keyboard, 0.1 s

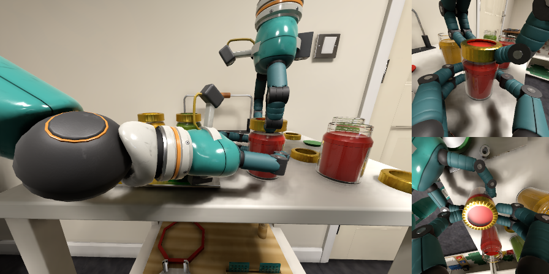R 103 41 231, 1 100 0, 27 0 96, 50, tips 0 -35 133, 12 32 131, -12 32 131. L 98 81 226, 85 16 50, 50 1 -87, 51, tips 0 33 145, 12 -35 146, -12 -34 146. Base. Camera 927, 0 25 97, 100 0 0

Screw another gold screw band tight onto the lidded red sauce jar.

R> e13 x15 L> x15
